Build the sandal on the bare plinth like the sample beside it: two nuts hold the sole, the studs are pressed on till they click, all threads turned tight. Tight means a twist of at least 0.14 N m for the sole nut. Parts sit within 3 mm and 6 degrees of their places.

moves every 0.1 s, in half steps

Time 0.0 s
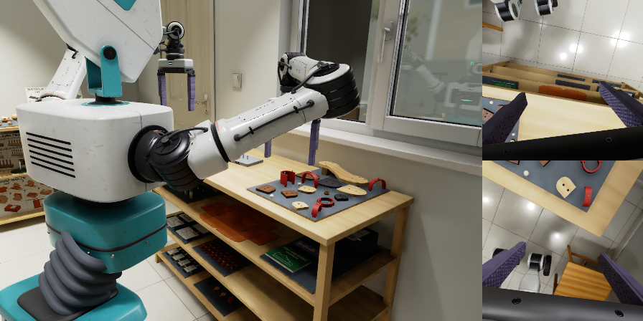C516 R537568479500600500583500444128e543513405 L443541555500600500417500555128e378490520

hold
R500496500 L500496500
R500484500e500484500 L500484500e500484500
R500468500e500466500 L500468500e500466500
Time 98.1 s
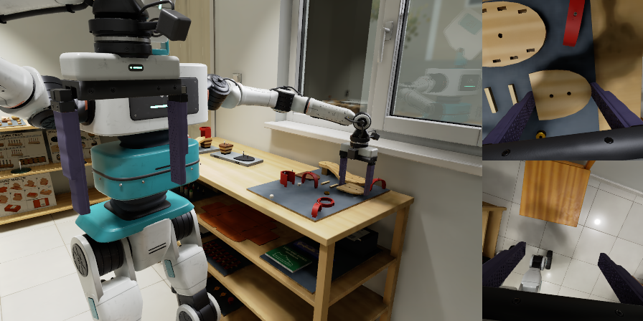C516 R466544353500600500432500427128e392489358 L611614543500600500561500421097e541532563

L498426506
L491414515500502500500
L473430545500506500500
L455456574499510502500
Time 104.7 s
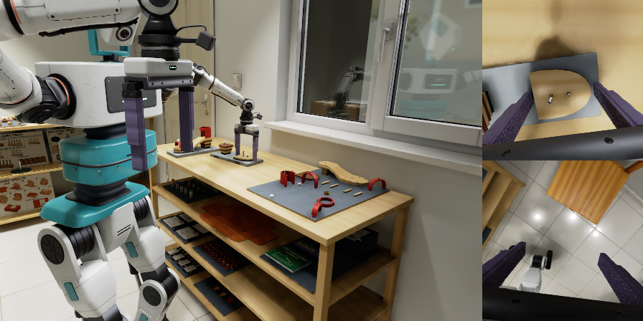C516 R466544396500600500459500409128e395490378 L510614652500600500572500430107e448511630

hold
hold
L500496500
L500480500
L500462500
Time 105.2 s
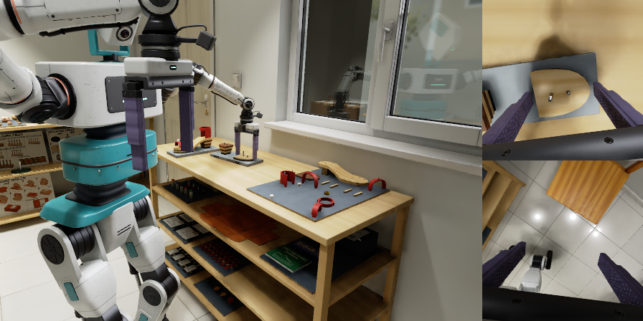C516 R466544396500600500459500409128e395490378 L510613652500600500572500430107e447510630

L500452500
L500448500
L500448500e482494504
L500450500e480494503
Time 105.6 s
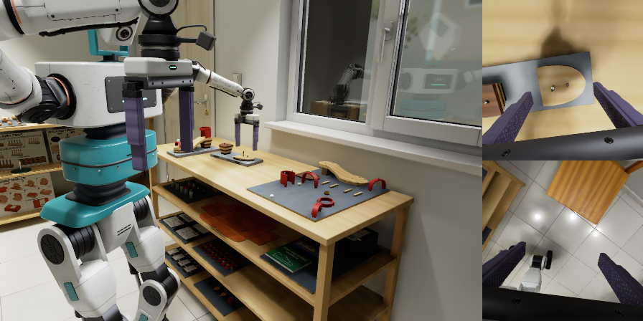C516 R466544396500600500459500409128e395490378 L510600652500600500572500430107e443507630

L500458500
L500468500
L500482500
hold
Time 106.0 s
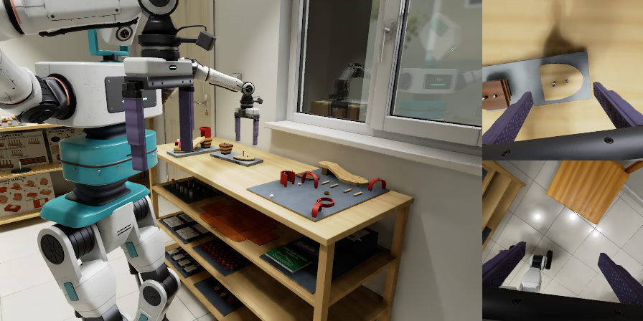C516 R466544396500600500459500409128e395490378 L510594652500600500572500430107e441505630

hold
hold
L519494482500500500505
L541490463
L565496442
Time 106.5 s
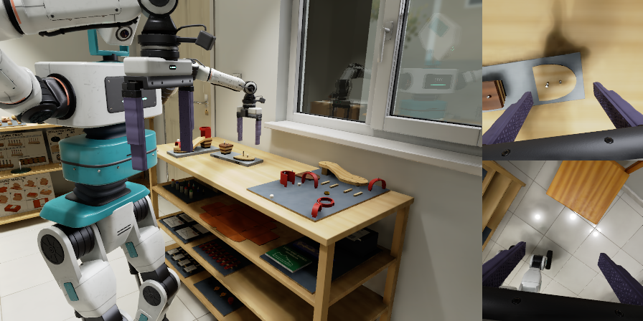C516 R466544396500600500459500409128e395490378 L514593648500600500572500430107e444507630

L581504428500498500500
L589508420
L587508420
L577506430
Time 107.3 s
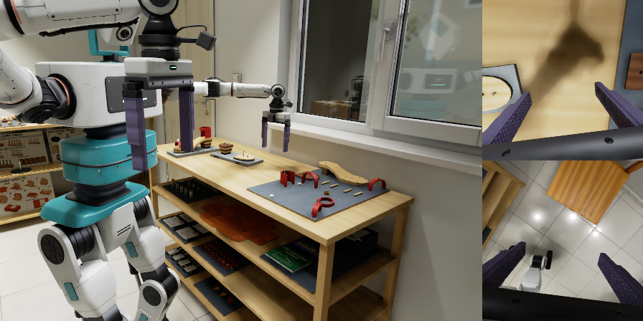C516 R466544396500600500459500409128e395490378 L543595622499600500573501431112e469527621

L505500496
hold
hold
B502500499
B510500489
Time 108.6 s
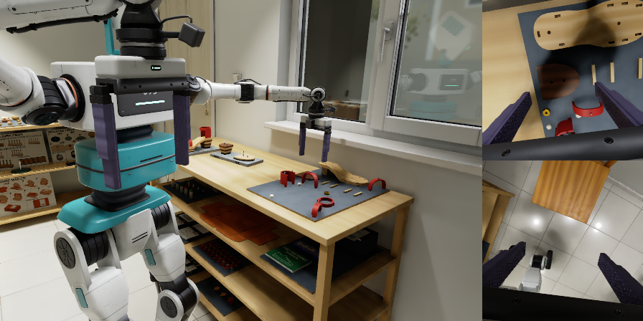C516 R465544375500600500444500417128e392490369 L579595585499600500561501420112e505527597

hold
hold
hold
L500500500
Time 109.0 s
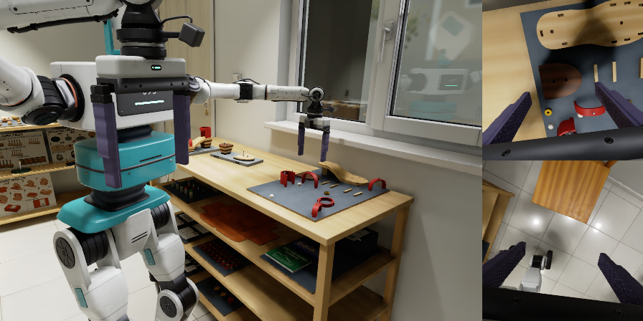C516 R465544375500600500444500417128e392490369 L578595585500600500561500421112e504527597

hold
hold
hold
L498522503
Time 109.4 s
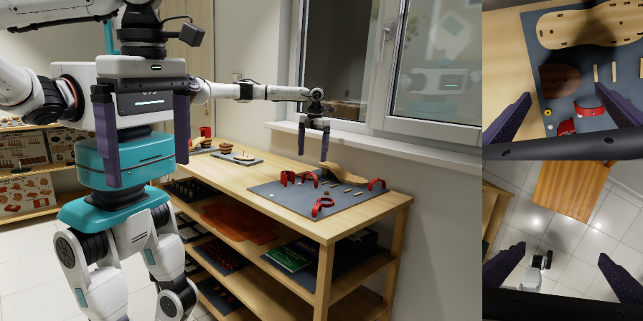C516 R465544375500600500444500417128e392490369 L578595585499600500561500421112e504527597

L496546505
L498558503
L500558500
L500548500
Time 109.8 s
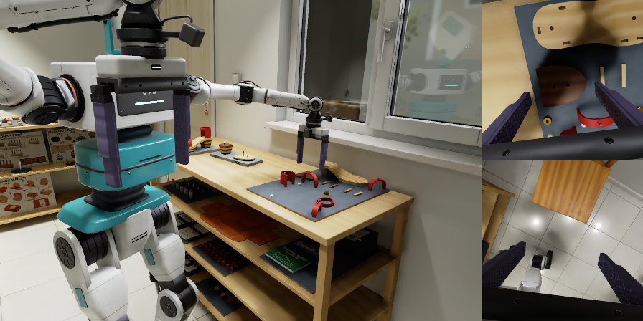C516 R465544375500600500444500417128e392490369 L578606586499600500561500421112e505529597

L501534498
L500518500
hold
hold
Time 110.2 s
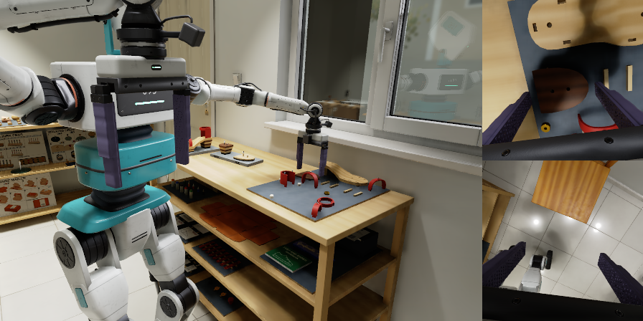C516 R465544375500600500444500417128e392490369 L578611586499600500561500421112e505531596

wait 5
L499500502
hold
hold
hold
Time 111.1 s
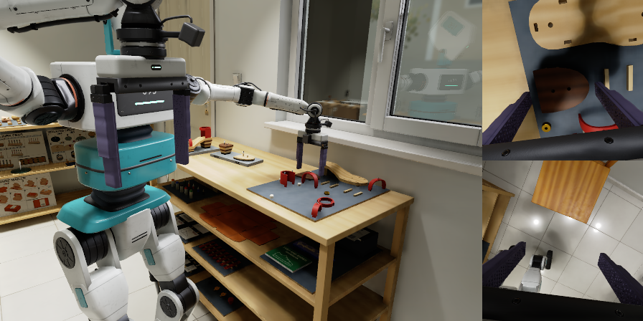C516 R465544375500600500444500417128e392490369 L578611586500600500561500421112e505530596

L501512498
L501524498
L500528500
L500522500
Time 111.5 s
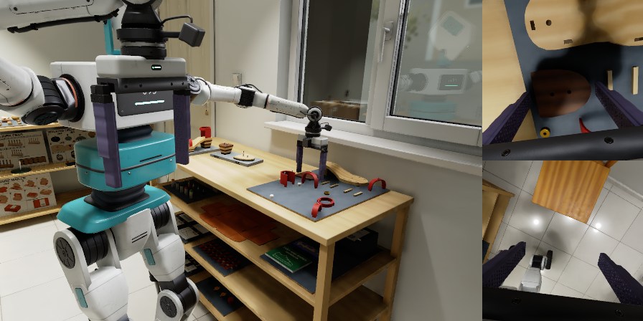C516 R465544375500600500444500417128e392490369 L578616586499600500561500421112e505532596

L500512500
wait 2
L500500500500500500460
L500500500500500500460
L500500500500500500460
hold
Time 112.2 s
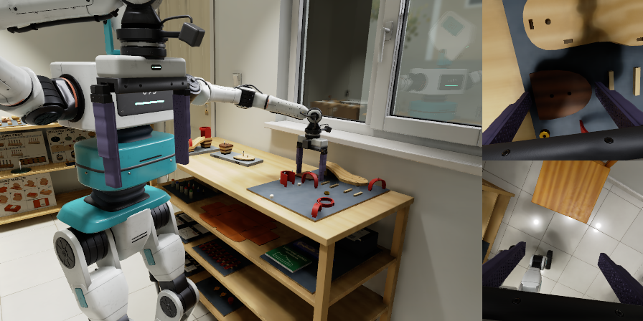C516 R465544375500600500444500417128e392490369 L578617586499600500561500420112e505532595

hold
L500500500500500500460
L500500500500500500490
L500500500500500500490
L500500500500500500490
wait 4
L500476500
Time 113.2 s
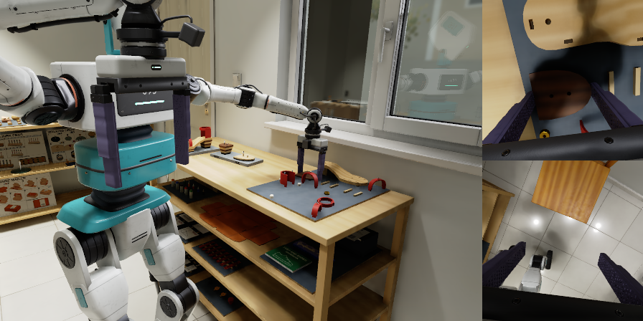C516 R465544375500600500444500417128e392490369 L578616586499600500561500420097e505532595

L500448500
L500420500
L495408504
L474416523500498500500
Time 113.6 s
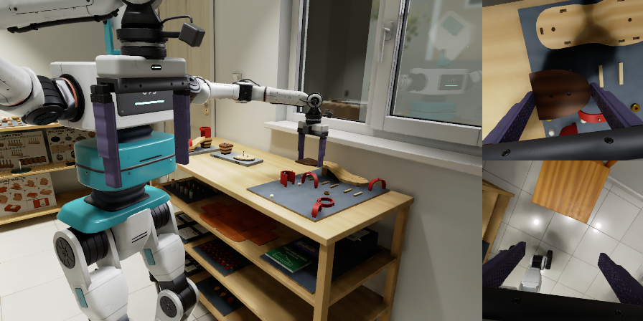C516 R465544375500600500444500417128e392490369 L577599587500600500561500421097e503527598

L451436548500496500500
L432466569499496502500
L419490579499496502500
L414500582499494502500e426428531
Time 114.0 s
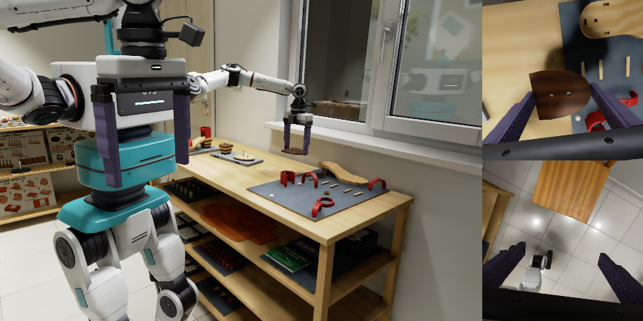C516 R465544375500600500444500417128e392490369 L561593602500600501563500423097e490511607

L414498582499494502500e426444524
L415498584499496502500
L415500584499496502500
L415500584500494500500
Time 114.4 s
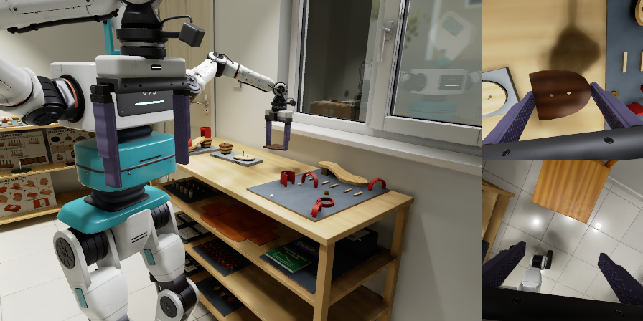C516 R465544375500600500444500417128e392490369 L542593620500600499566499425097e474500611

L415500584502494501500e437478510
L415498584500494503500e443488509
L416500582500494503500e445492506
L416500582502496501500
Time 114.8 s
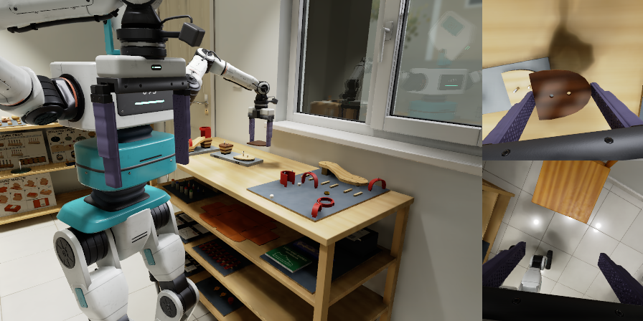C516 R465544375500600500444500417128e392490369 L524593638500600499570500428097e461497612

L419502579502496501500
L432518566500496500500
L449536549500496500500
L471544531
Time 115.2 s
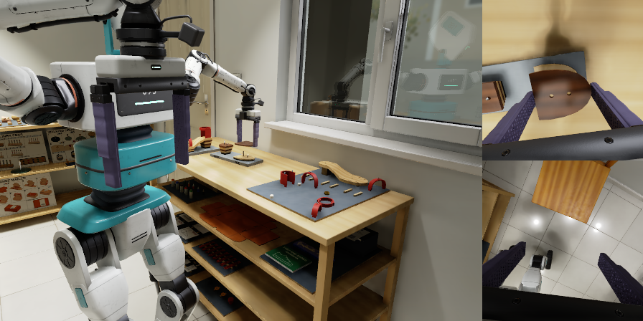C516 R465544375500600500444500417128e392490369 L510598651500600499572500430097e454499614

L489544511
L499536502502500501500
L500524500
L499512502
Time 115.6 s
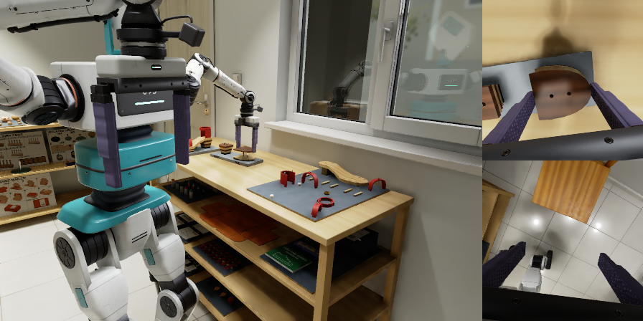C516 R465544375500600500444500417128e392490369 L510605652499600500572500430097e455502614

hold
hold
L501498498
L501500498
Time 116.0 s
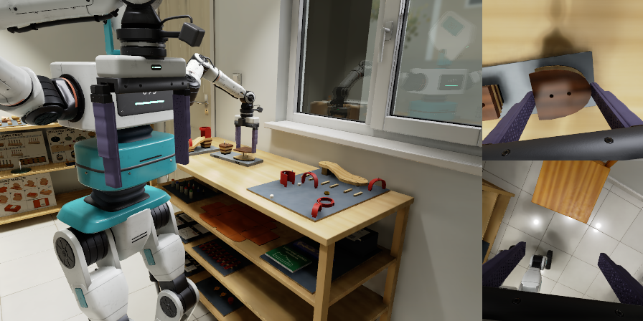C516 R465544375500600500444500417128e392490369 L510605652499600500572500430097e455502615

L500504500e496508502
L500510500
L500514500
L501518498
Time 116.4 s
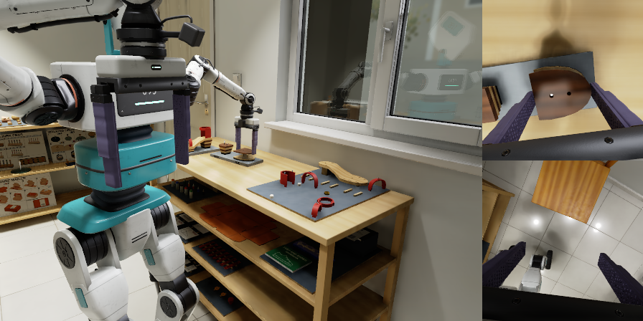C516 R465544375500600500444500417128e392490369 L510607652499600500572500430097e455504615

L500526500
L500530500
L500526500
L500530500
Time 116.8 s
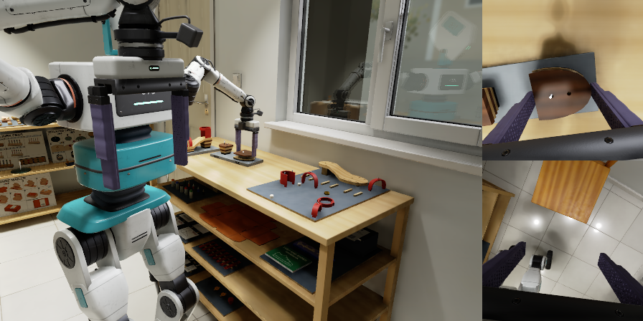C516 R465544374500600500444500417128e392490369 L510611652499600501572501430097e457505615

L500532500
hold
hold
hold
L500502500
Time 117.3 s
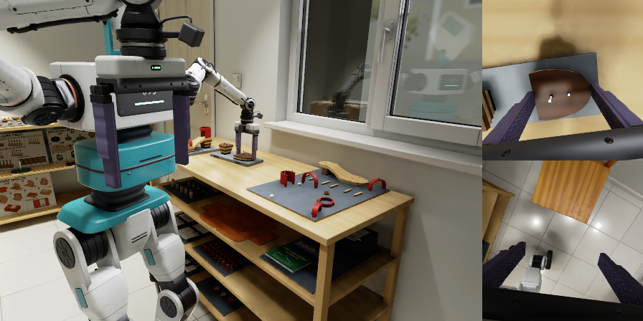C516 R465544375500600500444500417128e392490369 L510613652499600500572501430097e458506615

L500500500498500499510
hold
hold
hold
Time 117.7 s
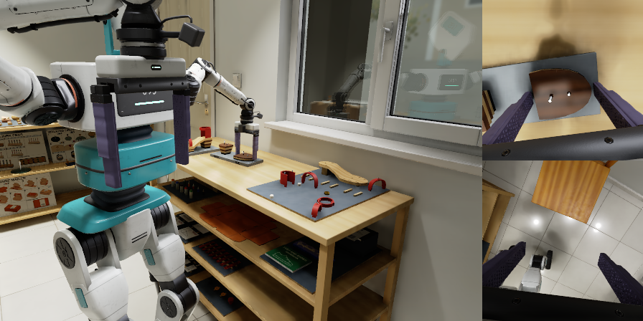C516 R465544375500600500444500417128e392490369 L510613652499600500572500430107e458507615

L500494500
L500472500
L500446500
L500418497
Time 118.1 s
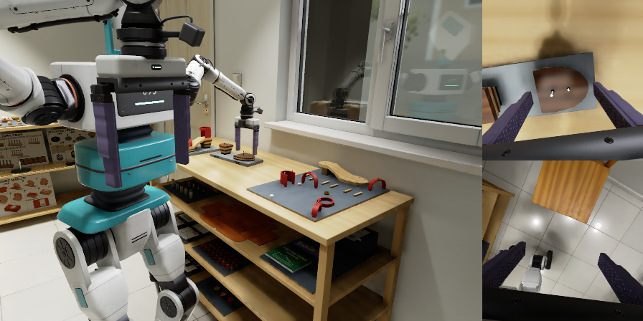C516 R465544375500600500444500417128e392490369 L510607652500600500572500430107e456503615

L506404495501494498465e476458489
L530418480503470492500e484458488
L555446464505446486500e501458486
L571476454506434482500e515460484
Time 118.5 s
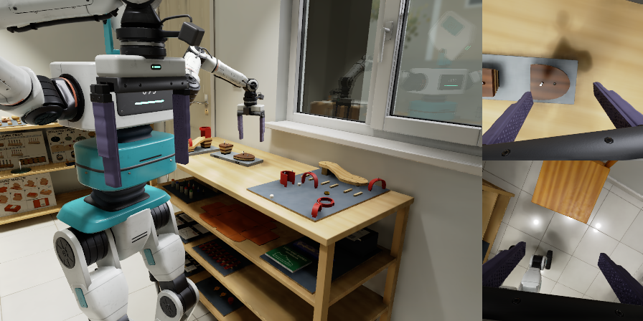C516 R465544375500600500444500417128e392490369 L518589646506600505588497453103e453493612

L575496452506428479500e527466485
L576504450503426477500e535470484
L576504450501426476500e542470482
L576504450500428474500
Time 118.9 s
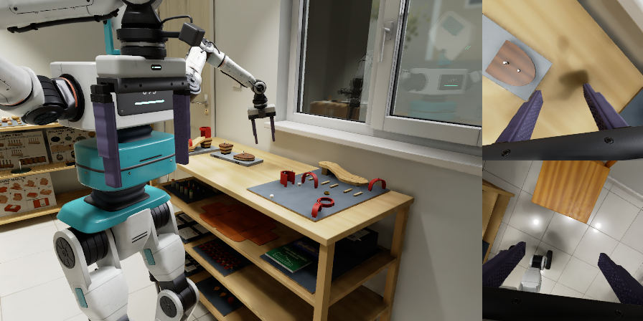C516 R465544375500600500444500417128e392490369 L533590637516598513599484499072e460486608

L571504454498434473500
L559504460496444476500
L550502468495454481500
L538502477495466484500
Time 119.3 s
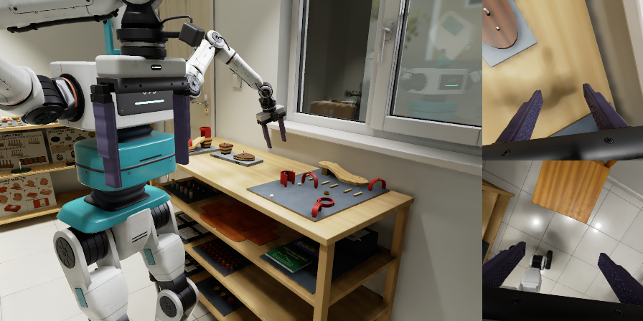C516 R465544375500600500444500417128e392490369 L547591628526594520584467543072e471480602

L523502483497476488500
L512500491498488493500
hold
hold
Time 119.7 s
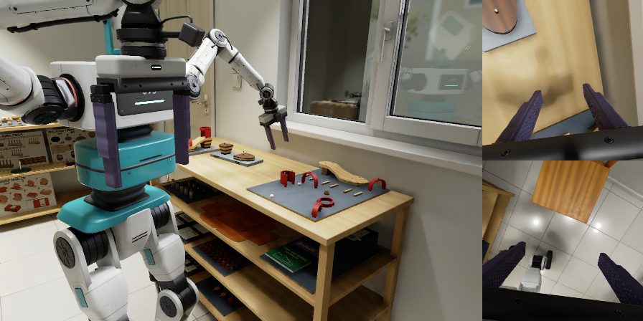C516 R465544375500600500444500417128e392490369 L550591626529593521579464549072e474479600

hold
B503500499
B513500497
B528500494
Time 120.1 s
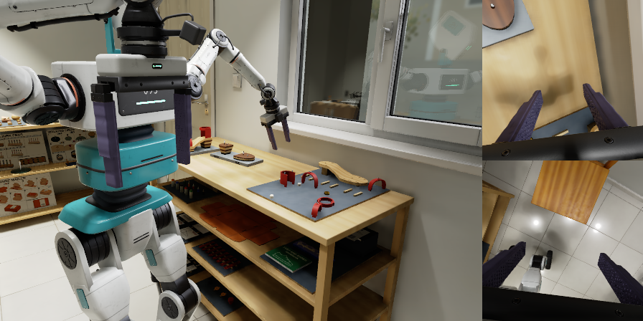C516 R466543374500600500444500417128e393490368 L551591625529593521579464549072e476479599

L504500498 B541500491
B551499488
B557499486
B560499486
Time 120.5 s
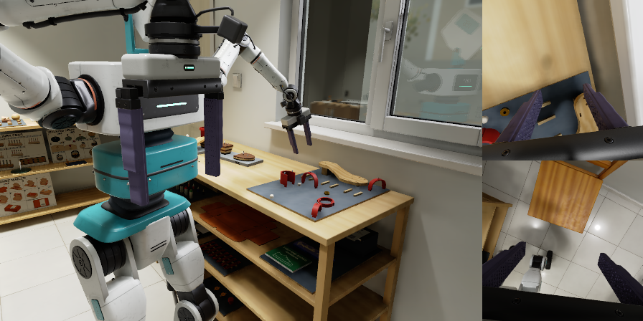C516 R481544358500600500441500419128e405490357 L577591605530593520581464546072e497479585

B557500487
B551500488
B541499490
B529499493
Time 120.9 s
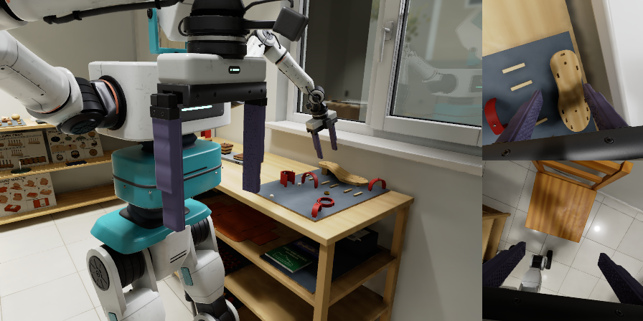C516 R494544343500600500438500421128e419490344 L598591587530593519583465543072e519479568

B514500497
hold
hold
hold
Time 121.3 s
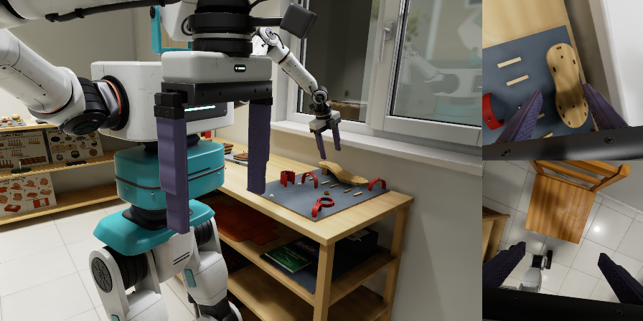C516 R495543342500600500438500422128e421490342 L599591586530593519583464543072e522479566

hold
hold
hold
L502502501
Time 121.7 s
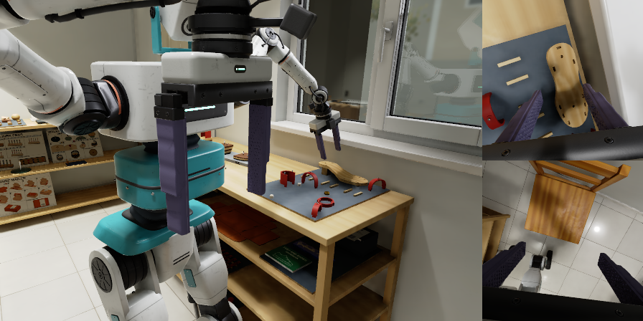C516 R495544342500600500438500422128e421490342 L599591586530593519583464543072e522479566

L511516506
L520530510
L523532513
L517526511500498500500
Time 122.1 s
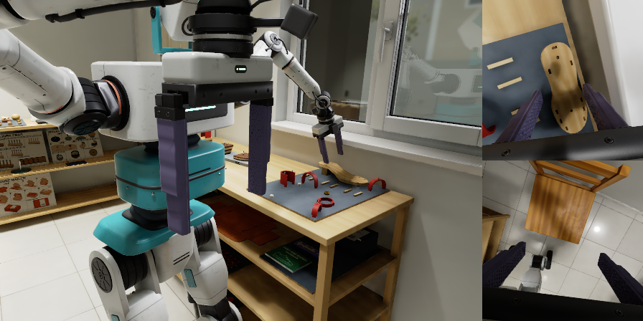C516 R495544342500600500438500422128e421490342 L603596587530594519583465543072e526484567

L509514505
hold
hold
hold
L506516505
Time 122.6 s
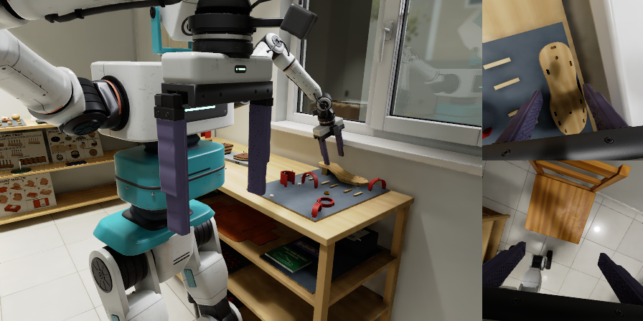C516 R495544342500600500438500422128e421490342 L604598588530594519583465544072e528485567

L511532509
L514548511
L516550512
L513544510
